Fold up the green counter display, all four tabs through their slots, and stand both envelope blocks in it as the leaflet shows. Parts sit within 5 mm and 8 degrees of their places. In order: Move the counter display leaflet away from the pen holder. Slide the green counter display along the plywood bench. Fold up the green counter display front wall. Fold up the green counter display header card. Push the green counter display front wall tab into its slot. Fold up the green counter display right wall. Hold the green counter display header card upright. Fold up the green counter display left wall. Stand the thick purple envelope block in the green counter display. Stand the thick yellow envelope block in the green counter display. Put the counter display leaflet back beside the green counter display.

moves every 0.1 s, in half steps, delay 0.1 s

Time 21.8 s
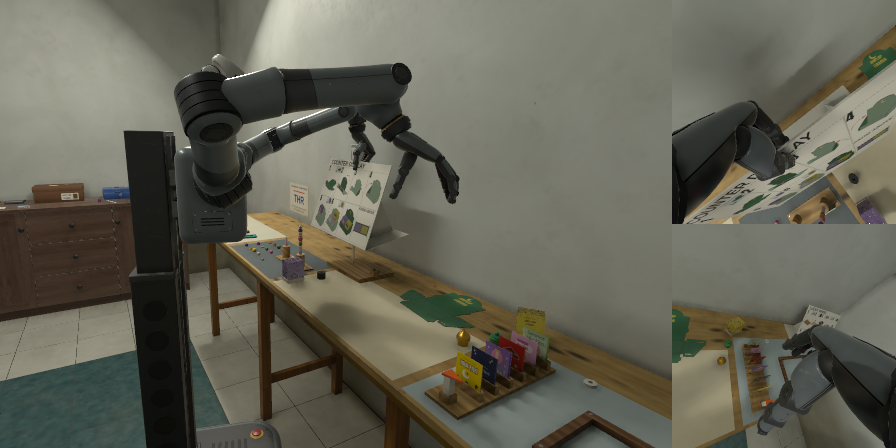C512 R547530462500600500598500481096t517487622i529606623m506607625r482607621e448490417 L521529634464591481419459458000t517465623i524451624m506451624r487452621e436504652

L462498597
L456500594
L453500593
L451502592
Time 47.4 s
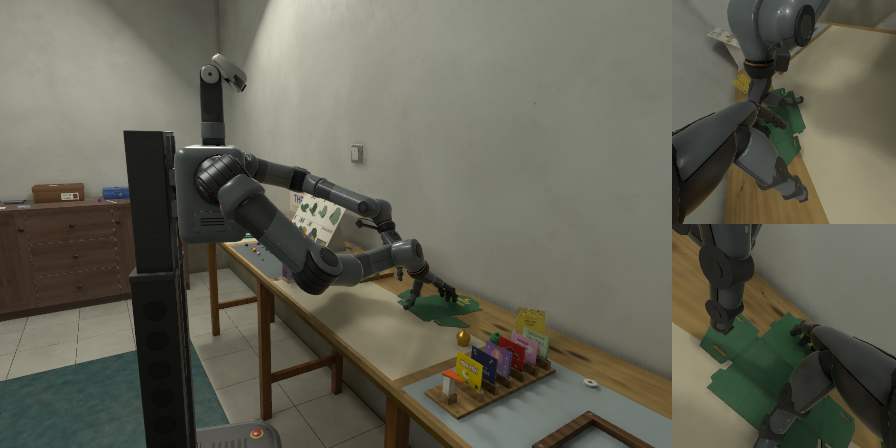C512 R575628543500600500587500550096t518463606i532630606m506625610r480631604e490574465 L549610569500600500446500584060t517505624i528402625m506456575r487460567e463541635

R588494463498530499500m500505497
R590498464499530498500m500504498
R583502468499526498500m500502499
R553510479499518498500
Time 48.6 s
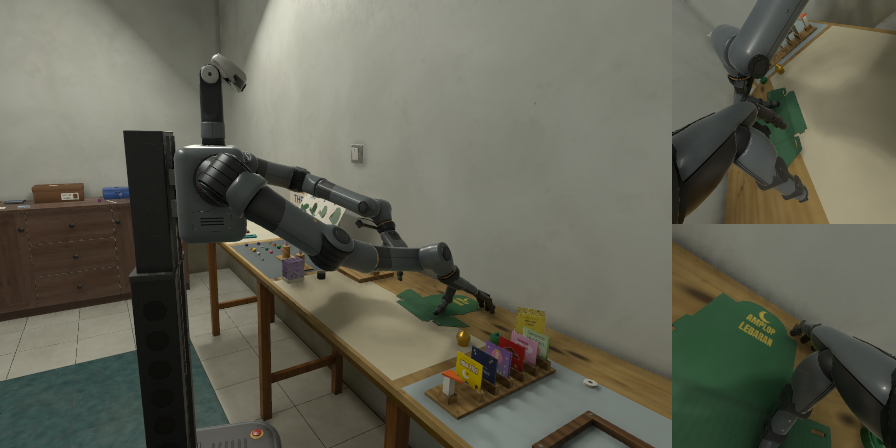C512 R597631534500600497597500525096t515463606i532630606m506633606r480631604e498566483 L549610569500600500446500584060t517505624i528402625m506456575r487460567e463541635

R448512509t502500500
R447512511m500497502
R452512510t503500500
R459512508
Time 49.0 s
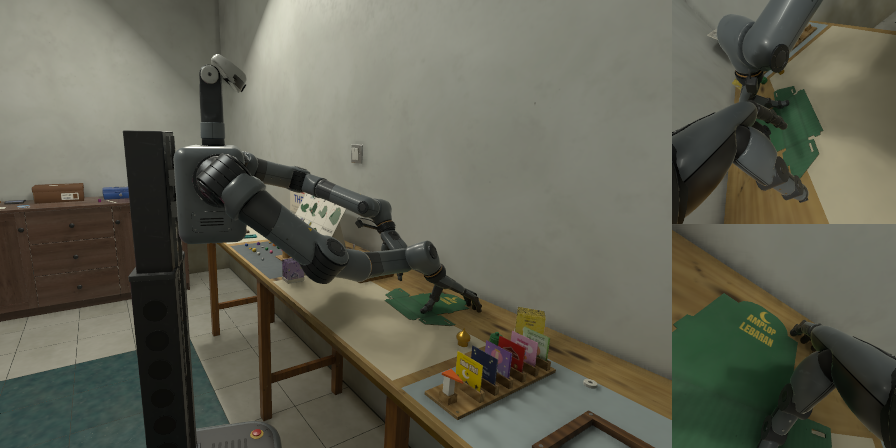C512 R587631537500600497597500525096t515463606i532630606m506632607r480631604e494571475 L549610569500600500446500584060t517505624i528402625m506456575r487460567e464541635

R467512506t503500500m500497502
R481512503t503500500
hold
Rm500496502
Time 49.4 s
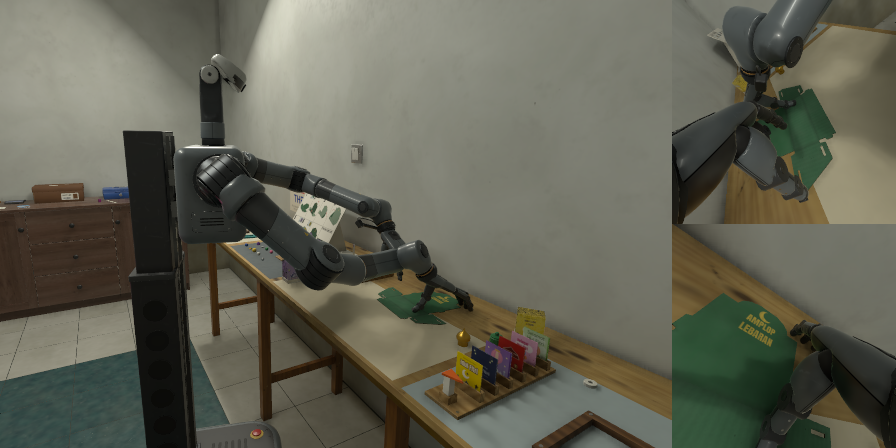C512 R582631538500600498597500525096t517463606i532630606m506632607r480631604e492573472 L549610569500600500446500584060t517505624i528402625m506456575r487460567e463541635

hold
Rt503500500 L502504499
R496508501 L506516493
R494502500 L510534484500502500500
R486490496 L515554475
R475476493501500498500 L518564472500502500500
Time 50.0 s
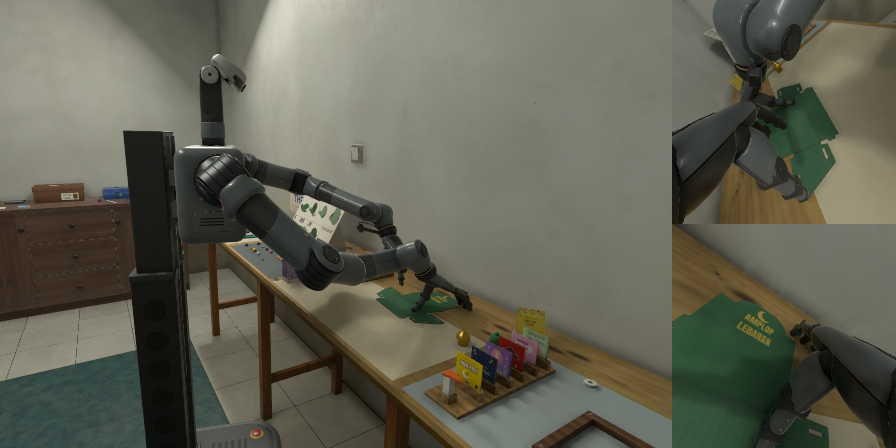C512 R581630538500600498597500525096t519463606i532630606m506630608r480631604e492574471 L551615567500600500447500585060t517505624i528402625m506456575r487460567e465543633

R454466488503498497500t499500500m500501500 L512554478
R434464484503496497500t498500500m500502499 L505536489
R422466483503496497500m500502499 L501528496
R422468483503498497500e462510440 L500522500
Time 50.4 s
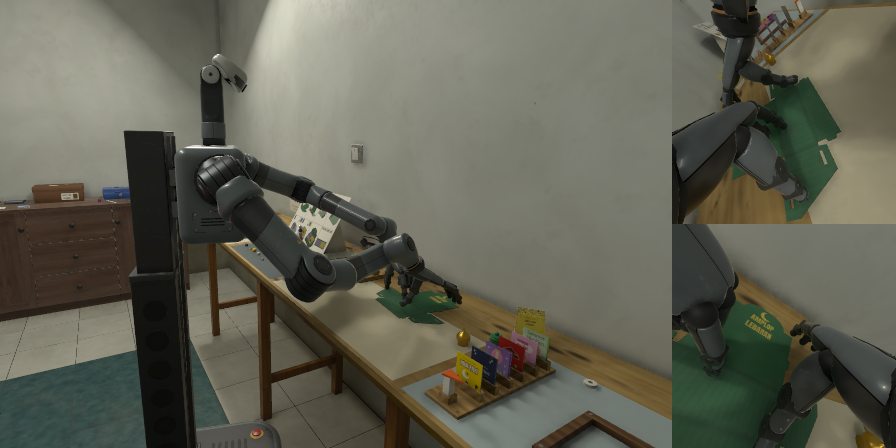C512 R570623535503600500596497527096t518463606i532630606m506630608r480631604e487576462 L553625563500600500447500585060t517505624i528402625m506456575r487460567e468549626

R442478487503498497500 L498524501
R467490491 L498526501
R488498497t499500500
hold
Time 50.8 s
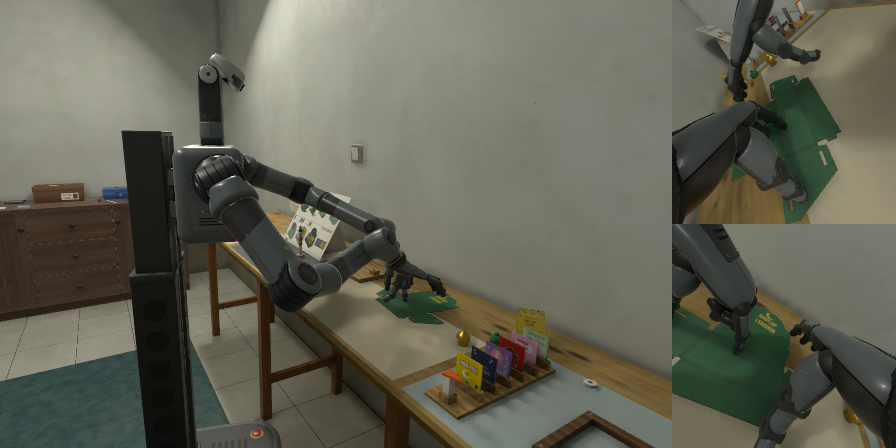C512 R559619532506600501596494527096t518463606i532630606m506630608r480631604e480578452 L553626563501600499447502585060t517506624i528403625m506456575r487460567e468550625

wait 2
Lt500498500
hold
Lt501498500i500499499
R506506500
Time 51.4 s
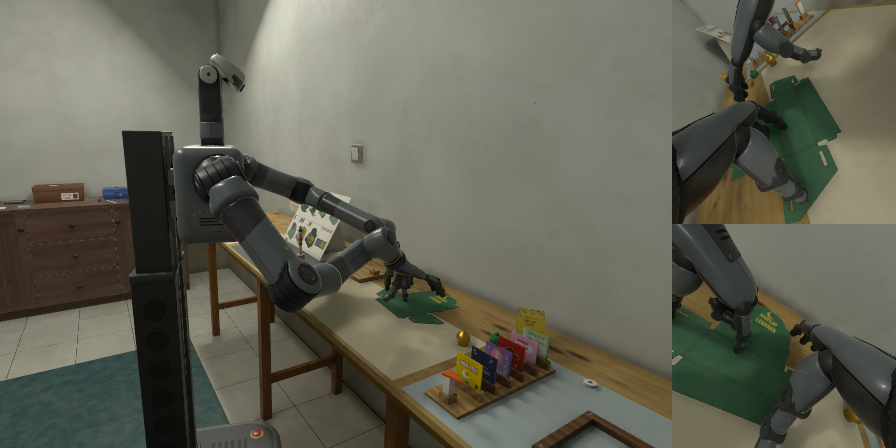C512 R559619533505600501596494528096t517463607i532630606m506630608r480631604e480578452 L553626563501600499447502585061t517507623i528403625m506456575r487460567e468550625

R508506500 Lt501497500
Li500499500
Lt501496501
L498526501
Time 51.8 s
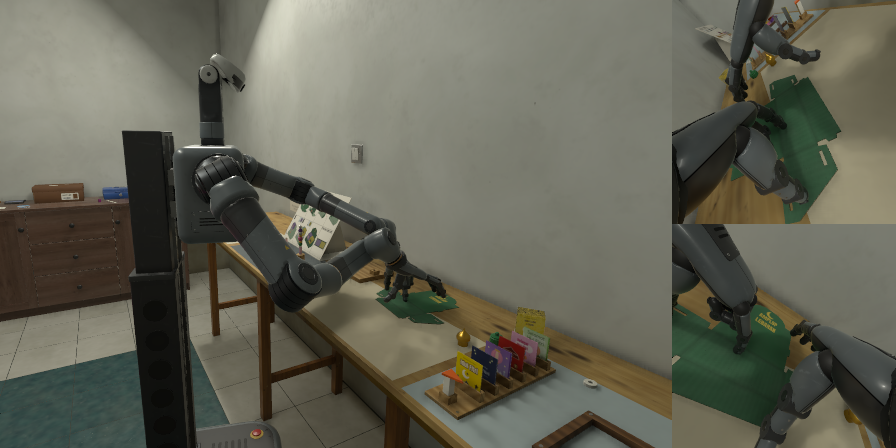C512 R559619533505600501596495528096t517463607i532630606m506630608r480631604e480578452 L553626563501600499447501585061t517507623i528402624m506456575r487460567e468550625

hold
Rt500502502i499496504m500491504r500497501 Lt501496501
Rt500509508i499489511m500462507r503472510 Lt501495501
Rt500517512i498482514m500427489r506431500
Rt500519512i498481512m500429470r507420474 Lt501495502i500499501
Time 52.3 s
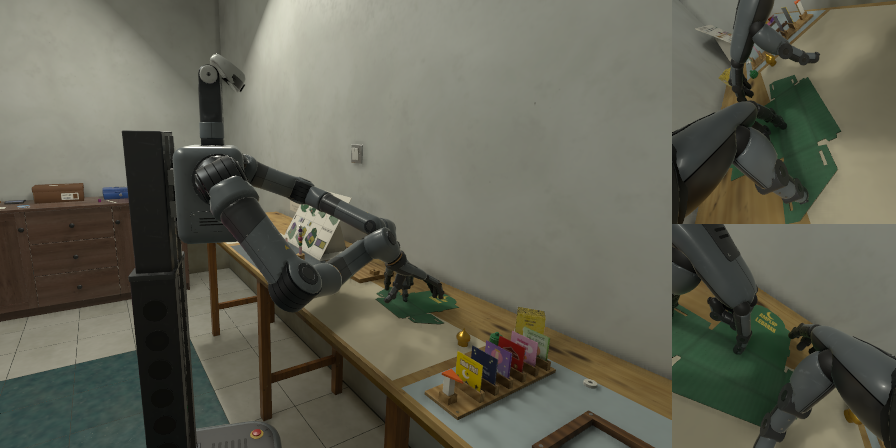C512 R559619533505600501596494528096t517468611i531624613m506605615r481613612e480578452 L553626563501600499447501585061t517507623i528402625m506456575r487460567e468550625

Rt500514508i498485508m500455464r504443456 Lt501494502
Rt500509504m500484477
hold
Rm500499495r500499494 Li500499499
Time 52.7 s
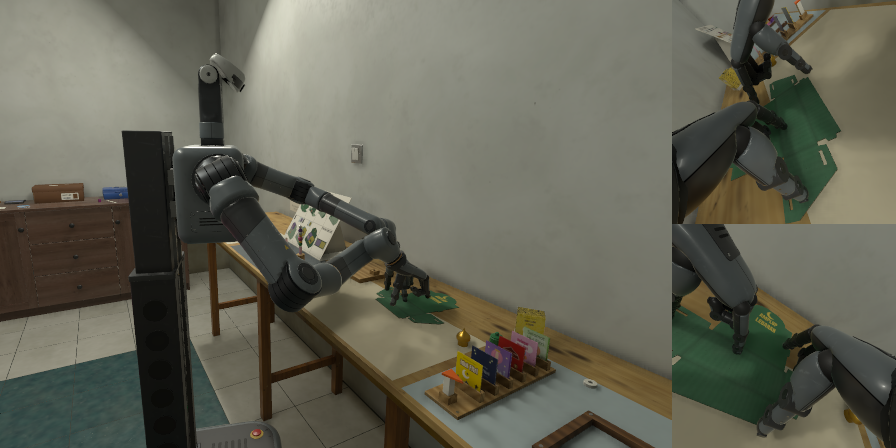C512 R559619533505600501596494528073t517486621i529606623m506545579r487541572e480578452 L553626563501600499447501585060t517506624i528403626m506456575r487460567e468550625

R504504499t500502501i500498501m500499497r500499496 Lt500496501
R502504499t500501500i500499500 Lt500493501i500504501m500500499r500500499
R500504500t500503501i500497501 Lt500488502i499510502m500500497r500500497
R498504499500502500500t500506502i500495502m500500499r500500499 Lt500489502i499509502
